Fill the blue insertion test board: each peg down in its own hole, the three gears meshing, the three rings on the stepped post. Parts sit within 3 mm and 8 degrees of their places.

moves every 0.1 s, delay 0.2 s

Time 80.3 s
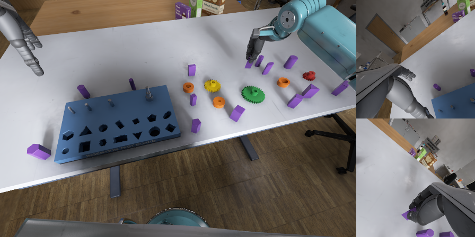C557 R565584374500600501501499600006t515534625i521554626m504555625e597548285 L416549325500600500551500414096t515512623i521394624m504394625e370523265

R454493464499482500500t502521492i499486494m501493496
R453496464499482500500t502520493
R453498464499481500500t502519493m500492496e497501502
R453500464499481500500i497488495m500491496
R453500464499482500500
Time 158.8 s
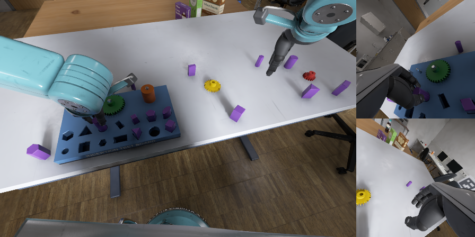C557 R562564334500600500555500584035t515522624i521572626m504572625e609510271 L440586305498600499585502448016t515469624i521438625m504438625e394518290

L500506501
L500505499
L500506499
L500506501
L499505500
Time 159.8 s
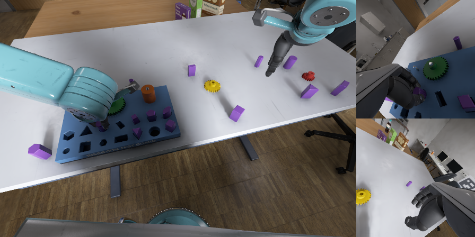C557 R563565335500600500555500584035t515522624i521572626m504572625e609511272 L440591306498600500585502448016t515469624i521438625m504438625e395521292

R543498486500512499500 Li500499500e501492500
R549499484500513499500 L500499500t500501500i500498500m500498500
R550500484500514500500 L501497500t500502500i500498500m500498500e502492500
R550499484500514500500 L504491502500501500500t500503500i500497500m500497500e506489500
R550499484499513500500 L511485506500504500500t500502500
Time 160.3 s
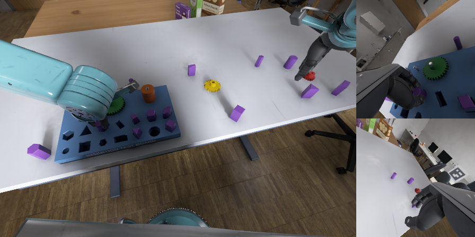C557 R583564328500600500570500572035t515522624i521572626m504572625e618514261 L440591305498600499585501448020t515471624i521435625m504436625e396518292

R549500484499513499500 L525480514500509500500t500503500i500497500m500496500
R548501485500513499500 L538480521500514500500
R542500487500512499500 L546483526500517500500i500498500
R534500489500510500500 L549488528500518499500t500501500e535492512
R523500493500506500500 L549493528500518499500e534495511
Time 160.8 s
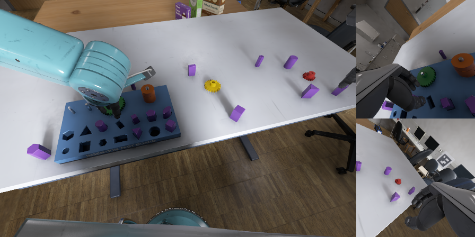C557 R609564320500600500585500553035t515522624i521572626m504572625e627520246 L452582312498600500576502435028t515475624i521432625m504431625e403512294

R514500496500504500500 L550496528501519499500e533498510
R506500498 L550498528501519499500e532501509
L550500529500519499500e533503508
R500500500 L550500529500519499500
L550500529500519499500
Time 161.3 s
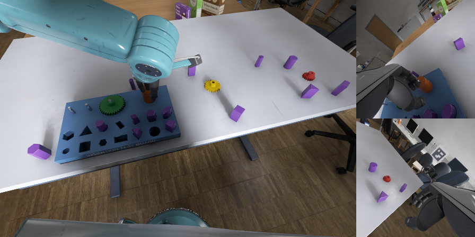C557 R617564317500600500589500545035t515522624i521572626m504572625e629523241 L476579325498600500554501416029t515475624i521431625m504431625e421510300

L550501528501519499500
L550502529501519499500e532509503
L550505529500519499500e534512502
L550508529500519499500e534514500
L549513528501519498500e533526501
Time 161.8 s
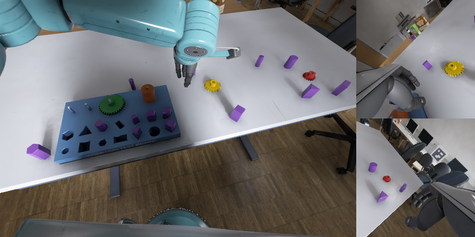C557 R617563316500600500589500545035t515522624i521572626m504572625e629523241 L502579339498600500523500403029t515475624i521431625m504431625e438513302

L546517527501517498500e531537500
L537522522501514499500e528543499
L528525517501511499500e525540497
L516522510501507499500e515529497
L507517505e507519497
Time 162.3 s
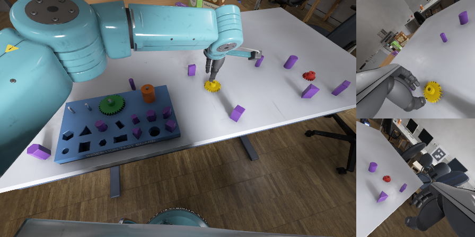C557 R617564317500600500589500545035t515522624i521572626m504572625e629523241 L528587354499600499490499401029t515475624i521431625m504431625e456528302

L501510502
L500504501
hold
hold
hold
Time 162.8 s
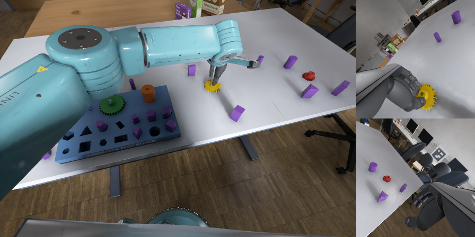C557 R617564317500600500589500545035t515522624i521572626m504572625e629523241 L531594356500600500486500401029t515475624i521431625m504431625e461537301

L500506499500501500500
L501511497t500498500i500503500m500503500e499510500
L501512498t500496500i500505500m500505500e500513500
L500509500i500505500m500505500e500511499
L500505500t500496500i500505500m500505500e500508499
L500503499t500497500i500505500m500505500e500506499
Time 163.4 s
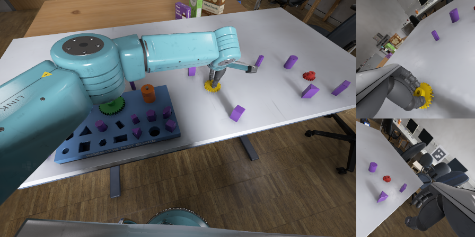C557 R617563317500600500589500545035t515522624i521572626m504572625e629523241 L531597355500600500485500401023t515473624i521434625m504434625e460540301

Lt500497500i500501500e500504500
L500501500t501495499i500504499m501501499
Lt501488496i499509497m501503498
Lt502482493i499513495m501505497
Lt501485495i499510496m500504498
L499494500t501489497i500508497m500503499
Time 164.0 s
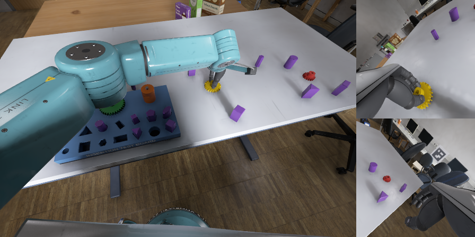C557 R617563317500600500589500545035t515522624i521572626m504572625e629523241 L531598355500600500485500401017t515470624i521437625m504439625e460543301

L496483499m500502499
L489471497500499500500
L478462493500497500500
L466461490500495500500t502488497m500503499
L457467487500494500500t502486496i499510497m500504499e458480508
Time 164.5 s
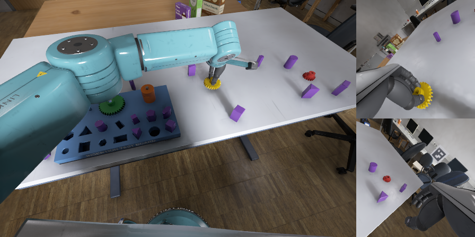C557 R617563317500600500589500545035t515522624i521572626m504572625e629523241 L529592354500600500485500401016t515469624i521438625m504439625e457540302

L452475485499493501500t502484495i499511496
L449482484499492501500t502484495i499512496
L447488484499492500500t502483495i499513496m500506498
L445493484499492500500e451496495
L445498483499492501500e451497491
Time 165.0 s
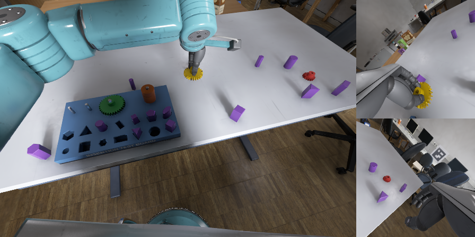C557 R617564317500600500589500545035t515522624i521572626m504572625e629523241 L507576348500600501496501400015t515469624i521438625m504439625e435532305

L445500483499492501500e453498488
L445500483499492501500e453500485
L445501483499492500500e452501481
L445501483499492500500e455501478
L445500483499492501500e457501475
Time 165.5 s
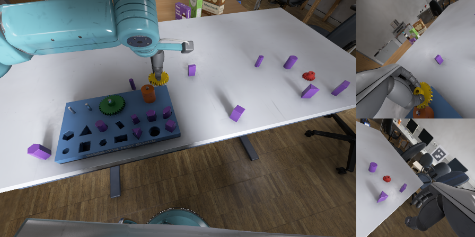C557 R617564317500600500589500545035t515522624i521572626m504572625e629523241 L479574339500600501510501401015t515469624i521438625m504440625e409531300

L445501483499492501500e457501471
L445503483499492500500e458502466
L446505483499492500500e460503463
L447506484499492500500e463503460
L451510485499493501500e468504460
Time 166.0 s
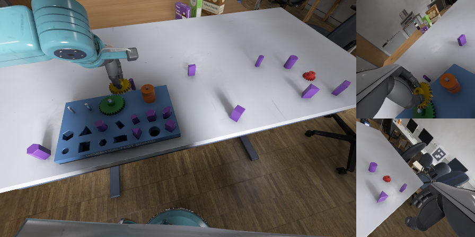C557 R617563317500600500589500545035t515522624i521572626m504572625e629523240 L453575331500600500523500403015t515469624i521438625m504440625e385531286

L458512487500494501500
L470513490500495500500
L482511495
L492508498499499501500
L497504499
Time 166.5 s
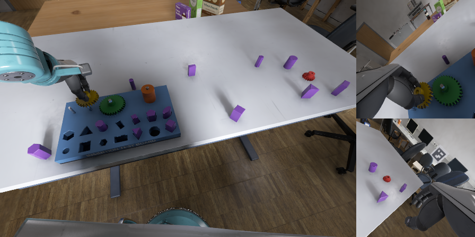C557 R617564317500600500589500545035t515522624i521572626m504572625e629523241 L427580324500600500536500407015t515469624i521438625m504440625e370534267

hold
hold
hold
L501500499501502500500
L501500499502503499500
L500501499
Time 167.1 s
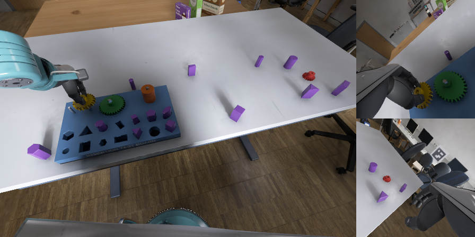C557 R617564317500600500589500545035t515522624i521572626m504572625e629523241 L425582323500600499537499407015t515469624i521438625m504440625e369535265

L499502500
L500504500
L500505500
L500505500
L500506500
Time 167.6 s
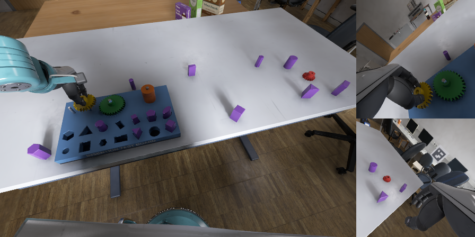C557 R617564317500600500589500545035t515522624i521572626m504572625e629523241 L425583323500600501534501406015t515469624i521438625m504440625e368535263

L500506500
L500506500
L500505500
L500506500t502482494m501504498
L500506500
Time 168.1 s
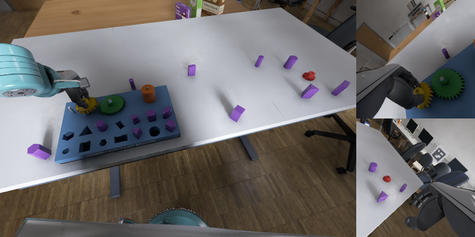C557 R617564317500600500589500545035t515522624i521572626m504572625e629523241 L425586322500600501534501406015t515469624i521438625m504440625e368536263

L500506500
L500506500
L500506500
L500506501
L500505500
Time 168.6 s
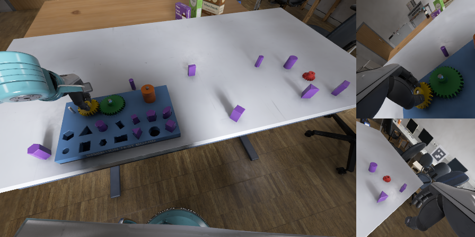C557 R617564317500600500589500545035t515522624i521572626m504572625e629523241 L425590322500600501534501406015t515469624i521438625m504439625e369537263

L500504500t502485495i500511496m500503499
Lt502487496i500510497
Lt502485495i499511496
Lt502483495i499512496m500504499
Lt502482495
Lt502487496i499509497m500503499
Lt500496499i499502499m500501499
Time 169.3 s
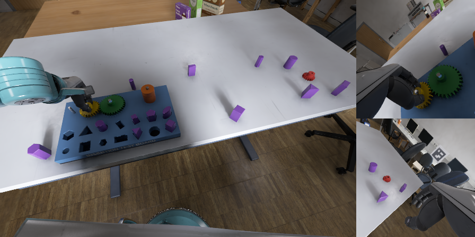C557 R617564317500600500589500545035t515522624i521572626m504572625e629523241 L425591323501600501534501406016t515470624i521437625m504439625e369538263

L500501500t500501500i500499500m500499500
L500500500t500501500i500499500m500498500
Lt500502500i500498500m500498500
L500499500t500502500i500498500m500497500
L501497501t500503500i500497500m500497500
L504492504500502500500
L509487509500505500500t500499500i499500500
L518486520500509500500t500499500i500501500
L528487529500513500500e517494528
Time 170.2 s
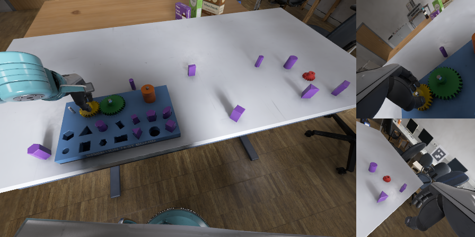C557 R617564317500600500589500545035t515522624i521572626m504572625e629523241 L426589324500600501532501405025t515474624i521433625m504435625e369538264

L534493535499516501500m500499500
L535497537500518501500
L535500537500518500500i500499500
L534501535500517499500t500499500i500501500m500501500
L530503530500515500500t501497500i500502500
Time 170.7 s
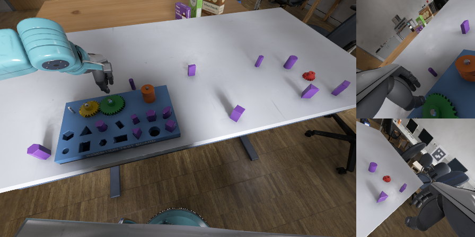C557 R617564317500600500589500545035t515522624i521572626m504572625e629523241 L440585338499600500510500400023t515473624i521434625m504434625e378536277

L524505524501512500500t500499500i500501500
L515506516501507500500t500497500i500502500
L508506509501504499500t500501500i500499500e506500505
hold
Li500499500
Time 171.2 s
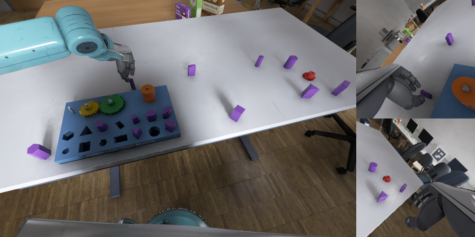C557 R617564317500600500589500545035t515522624i521572626m504572625e629523241 L454587352499600499486499401020t515470624i521436625m504435625e389537288

hold
hold
L500506500
L499512499t500498500i500502500m500502500
L499514499t500496500i500505500m500504500
L499512500m500504500
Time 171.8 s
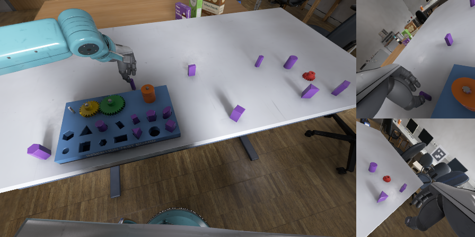C557 R617564317500600500589500545035t515522624i521572626m504572625e629523241 L454587353500600500485500401022t515472624i521435625m504435625e389537288

L500507500t500497500i500505500m500504500
L500503500t500497500i500505500m500505500
Li500505500
Lt500499500i500502499m501500500
Lt501494498i499504498m501500499
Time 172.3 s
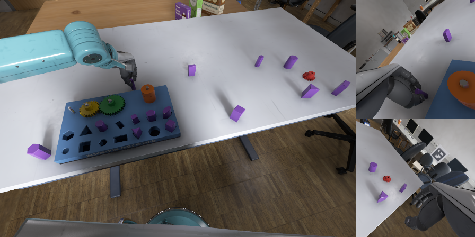C557 R617564317500600500589500545035t515522624i521572626m504572625e629523241 L454593352500600500485500401013t515468624i521440625m504440625e389540288

Lt501489497i499506498m500501499
Lt501488496i499508497m500503498
L499494498
L498484496500501500500t501488496i499510496m500505498
L493474487500505500500
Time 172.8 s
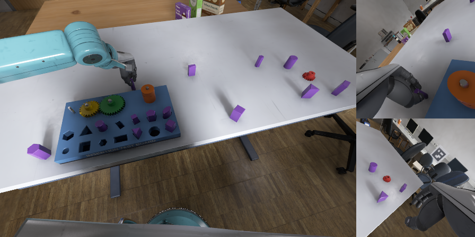C557 R617564317500600500589500545035t515522624i521572626m504572625e629523241 L454593352500600500485500401008t515465624i521442625m504441625e389540288

L487468475500510500500
L481469464500514500500t502486496i500510497
L477474458500517500500t502484495i499511496
L475482454499519500500t502483494i499512495m501505498
L475488452499520500500t502483494i499513495m501506498
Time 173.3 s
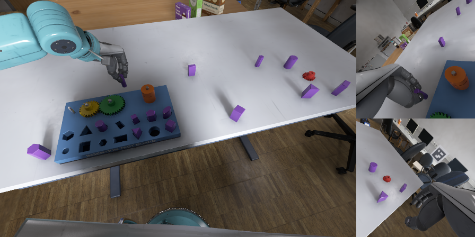C557 R617564317500600500589500545035t515522624i521572626m504572625e629523241 L449580343500600500473500404008t515465624i521443625m504442624e380535280

L475494451499520500500
L474498451499519500500
L474501451499519500500
L474503451499520500500
L475506451499520500500
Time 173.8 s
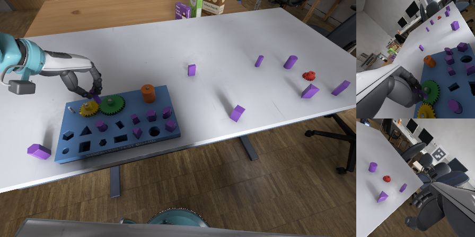C557 R617564317500600500589500545035t515522624i521572626m504572625e629523241 L436575318500600501442500419007t515465624i522443625m504442625e365533254

L475510452499519500500e496500441
L477514456499517500500e501503447
L481516464499515500500
L486516474499511500500
L492514486499506500500
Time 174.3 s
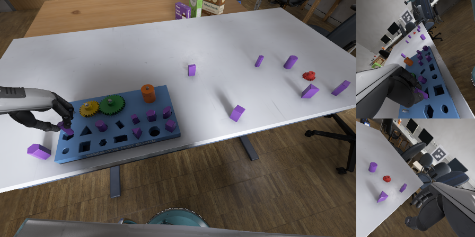C557 R617564317500600500589500545035t515522624i521572626m504572625e629523241 L423578294500600501418500442007t515465624i522444625m504442625e361533223

L497510494t502485495i499510496m500505498
L499505498t502488496i499508497m500504498
hold
hold
hold
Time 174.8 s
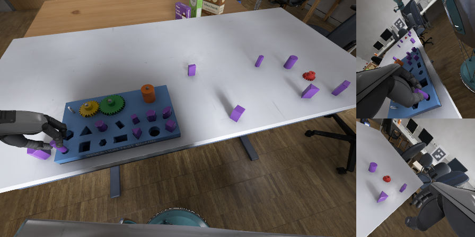C557 R617563317500600500589500545035t515522624i521572626m504572625e629523241 L419584286500600500413500451007t515465624i522443625m504442625e362532215

L499501501
L498502501501500499500
L498503500
L499503500501500499500
L500503500
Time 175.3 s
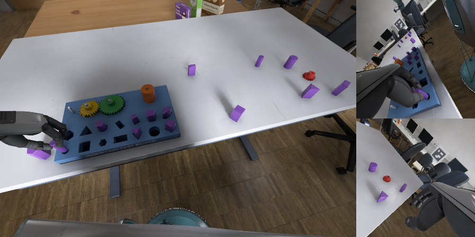C557 R617563317500600500589500545035t515522624i521572626m504572625e629523241 L418585286500600501413501451007t515465624i522443625m504442625e362532215

L500504500
L500506500
L500506500
L500506500
L500506500
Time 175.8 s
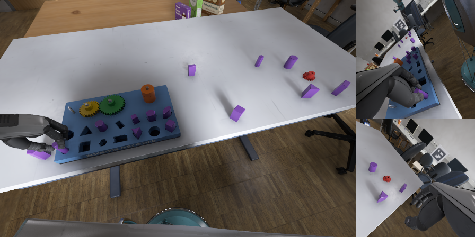C557 R617563317500600500589500545035t515522624i521572626m504572625e629523241 L418587286501600501413501451007t515465624i522443625m504442625e362532214

L500506500
L500506500
L500506500
L500505500
hold
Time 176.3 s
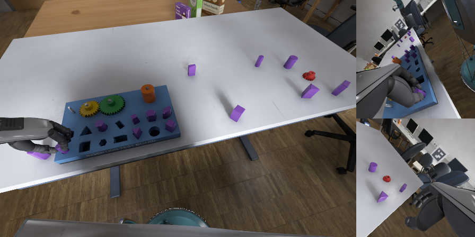C557 R617563317500600500589500545035t515522624i521572626m504572625e629523241 L418590286501600501413501451007t515465624i522443625m504442625e362532214

Lt502486495i499510496m500505498
Lt502484495i499511496
Lt502482494i498513495m500506498
Lt502487496i499509497m500504499
L499501500t501496499i500503499m500501500
L499500501t500501500i501500500m500499500
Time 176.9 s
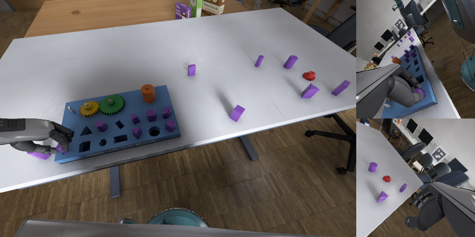C557 R617564317500600500589500545035t515522624i521572626m504572625e629523241 L418591286501600501413502451007t515465624i521443625m504443625e362532215

Lt500501500i500499500m500498500
L500499500t500502500i500498500
L500498500t500502500i500498500m500497500
L501497500t500503500i500497500m500497500
L504492503i500496500m500497500
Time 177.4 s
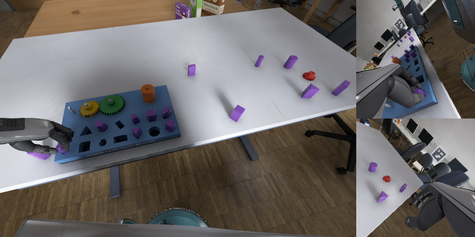C557 R617563317500600500589500545035t515522624i521572626m504572625e629523241 L418591286501600501413501451012t515467624i522441626m503440625e362532215

L510485508t500501500i499497500
L522481519500499500500t500506500i499492500m501493500
L534481528t500510500i499490500m501490500
L542484534500498500500t500508500
L545488535
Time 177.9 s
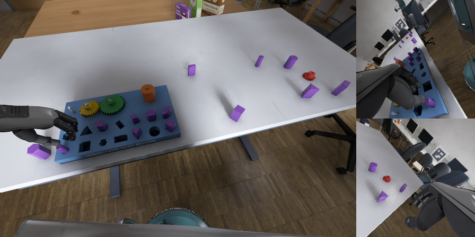C557 R617563317500600500589500545035t515522624i521572626m504572625e629523241 L425584292501600501413501451024t515472624i521434626m504434625e361532221

L546492534500498499500
L546495534500497499500e518499565
L547498535500497500500
L547499534501497500500
L548500533501497500500
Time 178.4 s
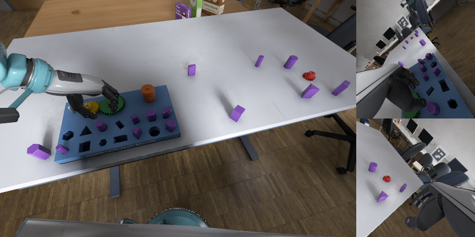C557 R617563317500600500589500545035t515522624i521572626m504572625e629523241 L448579309501600500415501447036t515479624i521427626m504427625e365533255

L548501532501497500500
L549501531501497500500e541498546
L550501530500497499500e544497541
L550500528500497500500e545497536
L551501527501497500500e548499532
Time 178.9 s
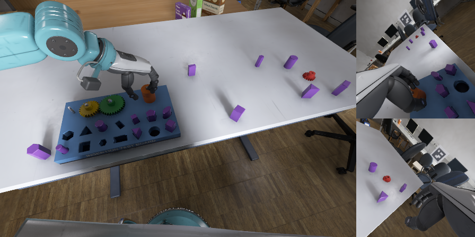C557 R617563317500600500589500545035t515522624i521572626m504572625e629523241 L474579326500600500418500443036t515479624i521427626m504427625e384533284

L552501525501497500500e550499528
L553501522501496500500
L554500519501496500500
L555500515501495500500
L556501508501495500500
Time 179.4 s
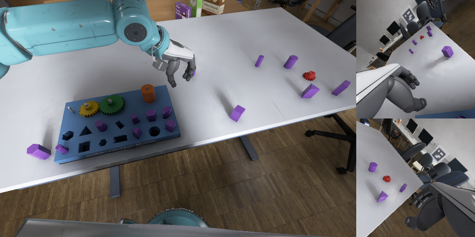C557 R617563317500600500589500545035t515522624i521572626m504572625e629523241 L502579338500600500421500438036t515479624i521427626m504427625e410531300

L556501501501495500500e555496505
L554501490500494500500e552495501
L551500479501494500500e547495498
L543503467501494500500e539497496
L535505460500494500500e531498495
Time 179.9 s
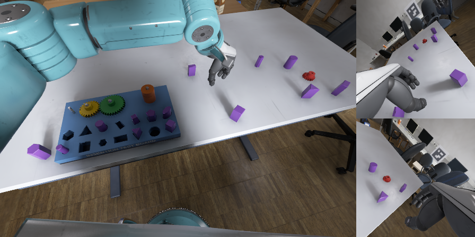C557 R617564317500600500589500545035t515522624i521572626m504572625e629523241 L531579338500600499427499431036t515479624i521427626m504427625e439531305

L524510460500495499500e522501496
L515516466500497500500
L508516479500498500500
L504513489e504513499
L501508496
